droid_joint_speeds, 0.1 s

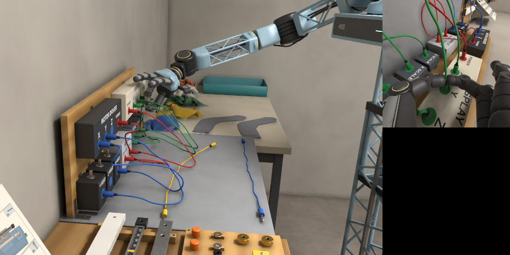R joints 81 110 74 83 -37 39 -99, 778 -256 175, 61 67 -42, 12 45 88, 0, tips 0 -13 156, 30 102 173, 0 9 159, -30 102 173. Torso joints 837. Base. Camera 880 1143 529, -18 -94 -30, -98 18 4

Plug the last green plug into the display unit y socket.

[-0.07, 0.02, 0.03, -0.11, 0.02, 0.04, -0.03, 1.00, 0.000, 0.000, 0.000, 0.000, 0.000, 0.000, 0.000, 0.000, 0.000, 0.000, 0.000, 0.000, 0.000, 0.000, 0.000, 0.00]
